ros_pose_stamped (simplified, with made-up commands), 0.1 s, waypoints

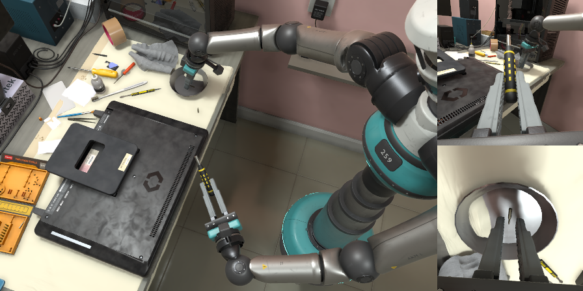R 308 -613 17, 15 -19 -97, 79 61 0, 16. L 429 -177 170, -10 -99 -4, -98 9 20, 15. Camera 560 174 1102, -20 -42 -88, -90 43 -1
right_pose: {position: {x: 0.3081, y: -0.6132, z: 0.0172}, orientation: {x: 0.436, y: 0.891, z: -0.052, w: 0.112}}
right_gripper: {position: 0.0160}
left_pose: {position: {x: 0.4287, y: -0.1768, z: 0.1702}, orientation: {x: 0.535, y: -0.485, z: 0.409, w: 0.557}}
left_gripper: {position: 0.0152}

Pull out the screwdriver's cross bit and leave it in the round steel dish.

right_pose: {position: {x: 0.3079, y: -0.6131, z: 0.0171}, orientation: {x: 0.438, y: 0.891, z: -0.052, w: 0.111}}
right_gripper: {position: 0.0162}
left_pose: {position: {x: 0.4289, y: -0.1767, z: 0.1704}, orientation: {x: 0.536, y: -0.485, z: 0.409, w: 0.557}}
left_gripper: {position: 0.0000}
